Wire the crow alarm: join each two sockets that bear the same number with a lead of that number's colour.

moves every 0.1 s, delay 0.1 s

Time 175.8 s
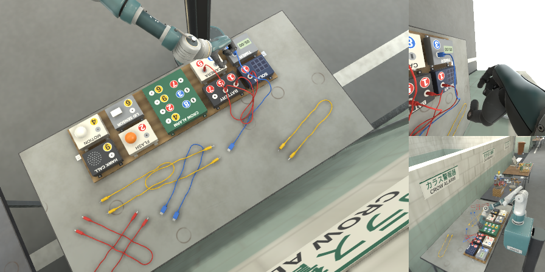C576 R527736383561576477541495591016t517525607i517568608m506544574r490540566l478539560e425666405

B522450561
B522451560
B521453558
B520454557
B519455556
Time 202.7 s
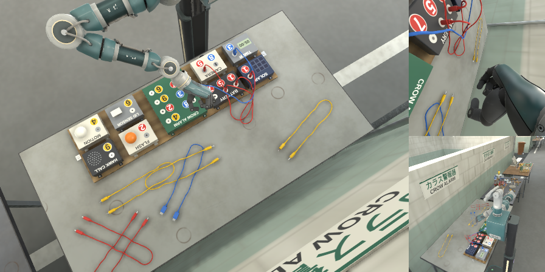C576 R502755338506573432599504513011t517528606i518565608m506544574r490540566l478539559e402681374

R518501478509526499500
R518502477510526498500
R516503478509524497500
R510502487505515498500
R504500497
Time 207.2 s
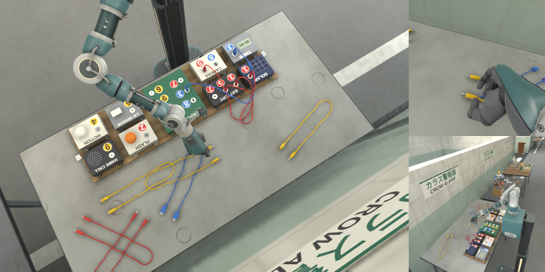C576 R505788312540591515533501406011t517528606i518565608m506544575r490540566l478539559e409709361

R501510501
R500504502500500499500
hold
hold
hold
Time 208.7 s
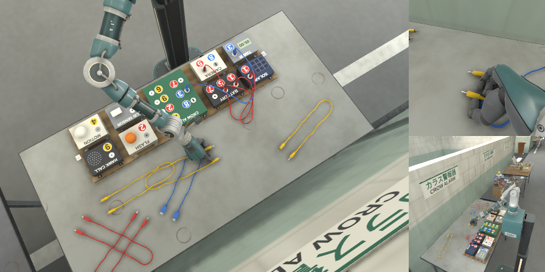C576 R507797310546587519539500408011t517528606i518565608m506544575r490540566l478539559e415711359

R500504502
R501504502
R501504502
R500499502
hold
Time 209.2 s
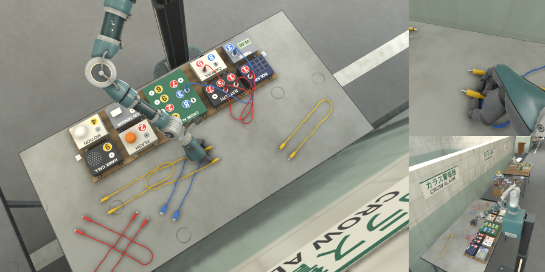C576 R507798310546587519539499408011t518528606i518565608m506544575r490540566l478539559e416712359

hold
hold
hold
hold
R500500504
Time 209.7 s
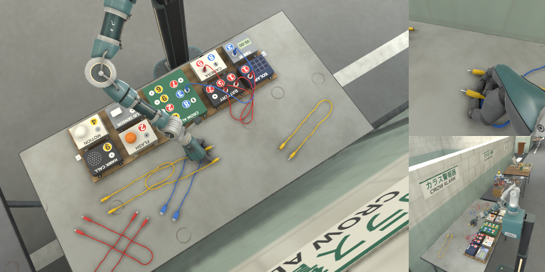C576 R507798310545587519539500408011t518528606i518565608m506544575r490540566l478539559e416712359

Rt500503501i500497500
Rt500505501i501495500
Rt500505500i501495500
Ri501494500
Ri500495500
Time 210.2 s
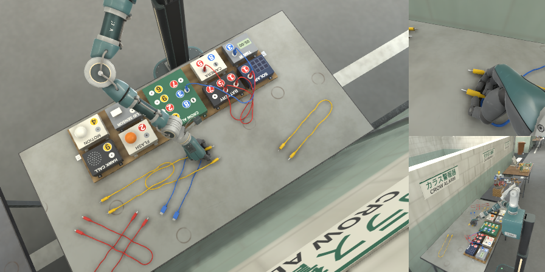C576 R507798310545587519539500408005t518532607i518561608m506544575r490540566l478539559e415712359

Rt500501500i500495500
Rt500499500i500499499
Rt500502499i501496498m500500499r500500499l501500499
Rt500504498i501495497m500500497r500500497l501500497
R501501503
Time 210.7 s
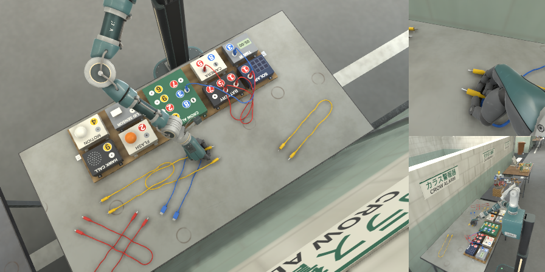C576 R507798310545587519539500408002t518533606i519556608m506544574r490540566l479539559e415712359

R501502503m500500497r500500497
R500503503m500500497r500500497l500500498
R500504503m500500497l500500498
Ri501495498m500500497r500500497l500500498
R500504503t500503499m500500497r500500497l501501498
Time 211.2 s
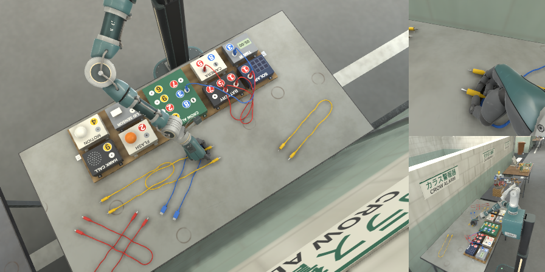C576 R507798310546587519539499408001t518534606i519556608m506544569r490541562l479539555e415712359

hold
Rm500500497r500501497l500501498
hold
hold
hold
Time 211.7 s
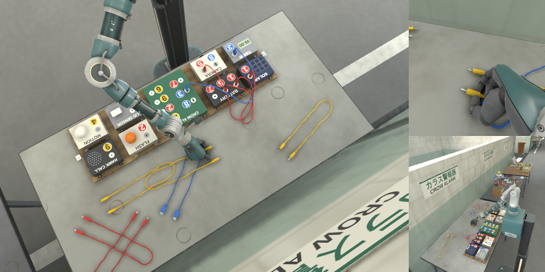C576 R507798310546587519539500408001t518534606i519556608m506544565r490541559l479541553e416712359

Rt500507497i501492496m500501500r500501499
Rt501513493i502487492
Rt501516491i503484490r500501498l500501499
Rm500500499
R500502503m500500498l500501499
R500500503t502517491i503484490r500500498
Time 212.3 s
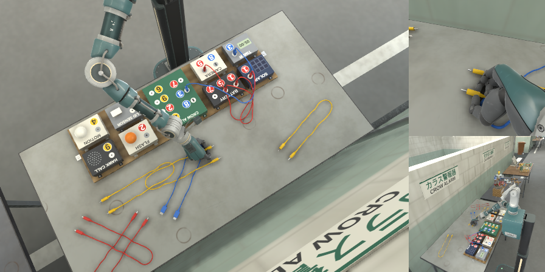C576 R507798310546587519539499408000t518535606i519555608m506545565r490543558l478541552e416712359

R500498503
R500494503
R500486502
R499476502499500501500
R494465503496500509500
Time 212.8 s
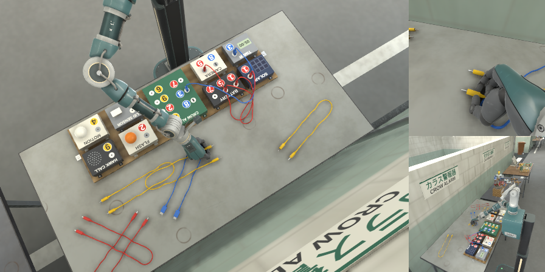C576 R507796310545587519539500408000t518535606i519555608m506545563r490543556l478542551e414711359

R487457504493500518500
R478455506490499524500e486470497
R470458507489498526500
R463464508489498526500
R458469509490498526500
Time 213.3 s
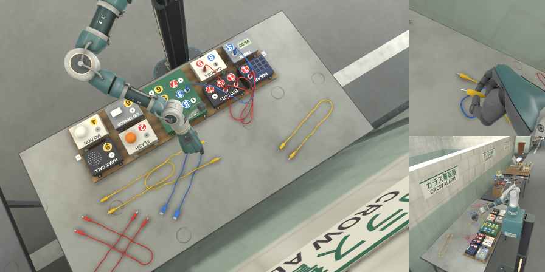C576 R496776311516599506540499408000t518535606i519555608m506545563r490543556l478542551e405698359

R455474510491498525500
R453477511491498523500
R452481511490498522500
R451484511491497521500
R450487511491497520500
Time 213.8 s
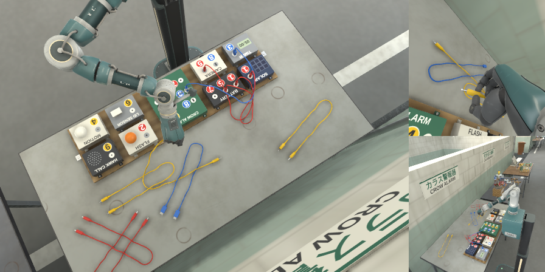C576 R470762315474596487543499410000t518535606i519555608m506545563r490543556l478542551e395690364

R449490511491497519500
R448493511492496517500
R448494511493496516500
R447496512493496515500
R447499512492496514500
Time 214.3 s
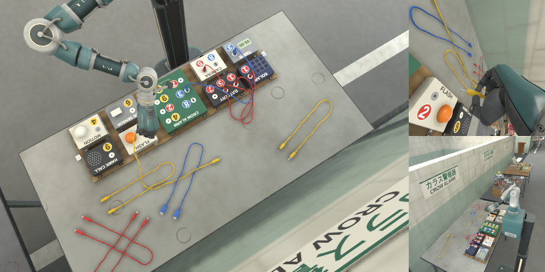C576 R441756319446579470549500413000t518535606i519555608m506545563r490543556l478542551e381686376

R447502512493496512500
R447504511494495511500
R447508511494495510500t502513493i503487492m500501499r500501499l500500499
R448512511494494508500t502514493i503486492e484488532
R450517511495494507500t502515491i504485490
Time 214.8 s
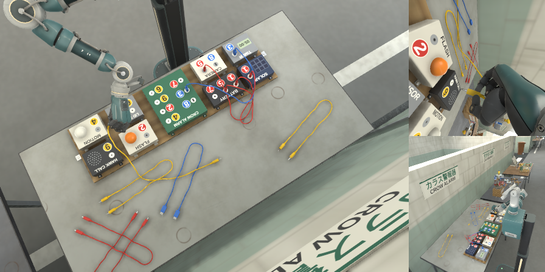C576 R412758323434561455556500417000t518535606i519555608m506545563r490543556l478542551e368678393

R453522510496494505500i503485490
R462528509497494504500
R474529506498495503500
R486526503499497502500
R494521501499498501500t501514493i502486492
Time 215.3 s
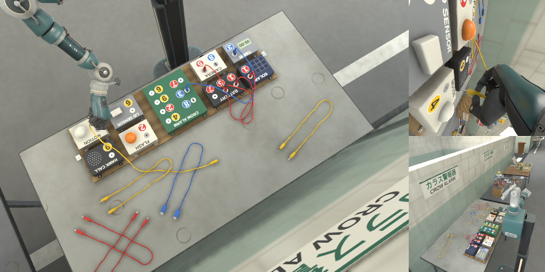C576 R390770327435551444565500424001t518535606i519555608m506545562r490543555l478542550e365676400

R499511501t501509496i502490495
Rt501508496i501491495
hold
R501499501
hold
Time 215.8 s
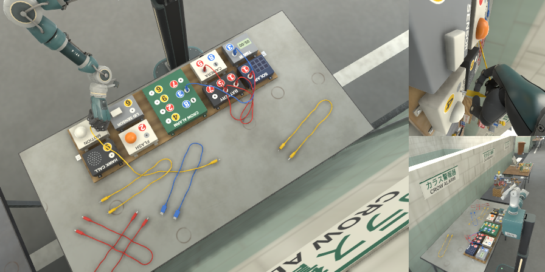C576 R388776327435550443566500425001t517534607i520555608m506545562r490543555l478542550e367678396

hold
hold
hold
R502501499495500502500t502510495m500500501
R503503497491500504500
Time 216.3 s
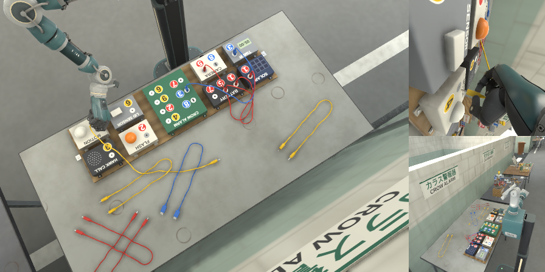C576 R388776327435550442566500425001t517534607i519555608m506545562r490543555l478542550e367678396

R503502498493500503500
R502500500497500501500t502511494i502490494
hold
Rt502512494
hold
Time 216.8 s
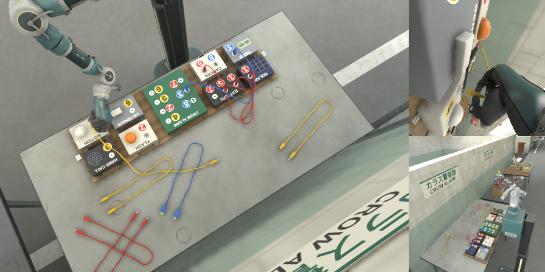C576 R389776326434543438566495425001t518534606i519555608m506545563r490543555l478542550e370681391

Ri502489494
R500500501500500501500
R500501502500500502500t502513493i502489493
R500503502
R500504501500500501500
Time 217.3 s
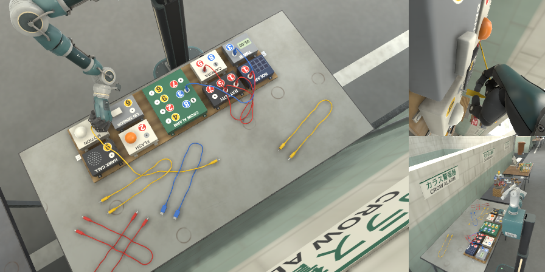C576 R388777326433542439566497425001t518534607i519555609m506545563r490543555l478542550e370682391

R501503501
hold
hold
hold
Rt502514492i503487491r500500501l501500501
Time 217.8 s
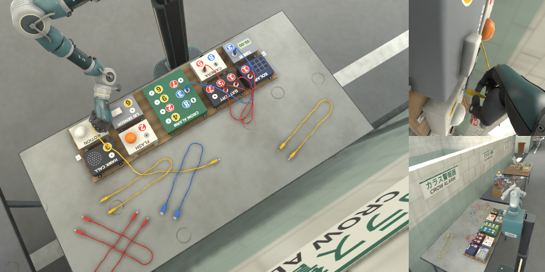C576 R388778326433541439567497425001t518534606i519555608m506545563r490543555l478542550e371683389

R500500501501500501500t503517490i504484489
R501501500t503518490
R501502500t503519489i504483488
R501503501t503521486i505481485
R501504501t504524484i505479483
R501506501t504525482i506477481
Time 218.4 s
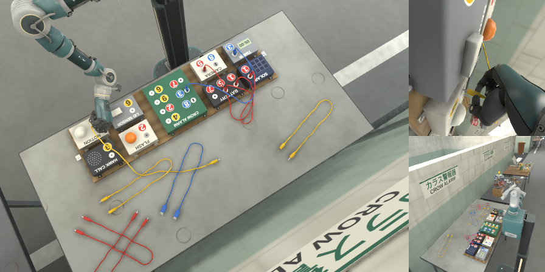C576 R388778326433541439566498425000t518535606i519555608m506545563r490543556l478542551e371683389

R501506501t504525483
R501506501
R501507501
R501508502
R501509502
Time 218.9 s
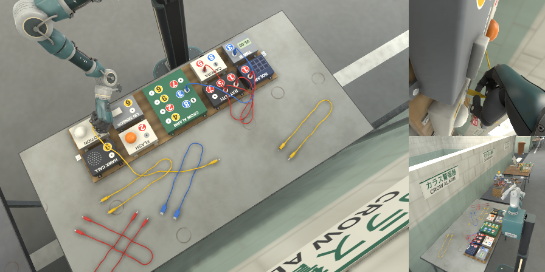C576 R388780326432541439566498425000t516535606i519555609m506545563r490543556l478542551e372684387

hold
R500506501
hold
hold
R501502501
